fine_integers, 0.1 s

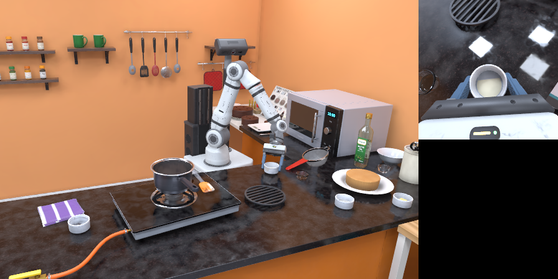R 458 59 29, 37 -49 -79, -81 -58 -2, 75. Base. Camera 1650 -1088 740, -79 51 -33, 54 84 2
45849,5893,2933,24235,-12575,8520,7486,0,0,0

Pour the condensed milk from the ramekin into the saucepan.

45858,5898,2513,24230,-12570,8518,6917,13,0,0
